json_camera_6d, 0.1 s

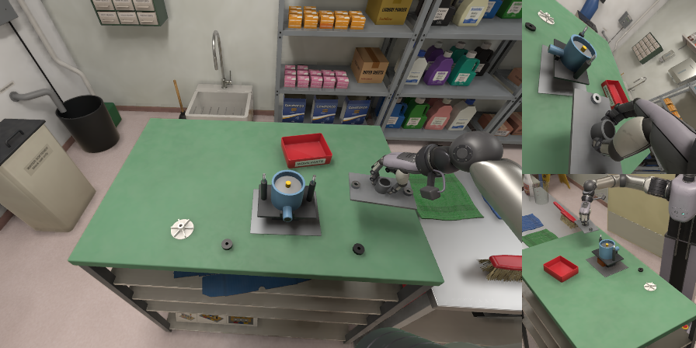R 292 27 607, 0 67 75, -58 -61 54, 23, tips 13 22 104, 20 58 105, 5 57 105, -8 36 47. Base. Head -22 48. Camera 615, 0 -67 -74
{"arm": {"position": [0.292, 0.027, 0.607], "rotation": [-0.814, 0.434, -0.387, -0.581, -0.608, 0.541], "gripper": 0.023, "thumb": [0.013, 0.022, 0.104], "index": [0.020, 0.058, 0.105], "middle": [0.005, 0.057, 0.105], "ring": [-0.008, 0.036, 0.047]}, "base": [0.000, 0.000, 0.000], "head": [-0.385, 0.837]}

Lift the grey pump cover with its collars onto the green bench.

{"arm": {"position": [0.298, 0.073, 0.656], "rotation": [-0.831, 0.414, -0.371, -0.556, -0.621, 0.552], "gripper": 0.009, "thumb": [0.014, 0.036, 0.099], "index": [0.019, 0.050, 0.103], "middle": [0.005, 0.049, 0.102], "ring": [-0.008, 0.036, 0.047]}, "base": [0.000, 0.000, 0.000], "head": [-0.385, 0.837]}
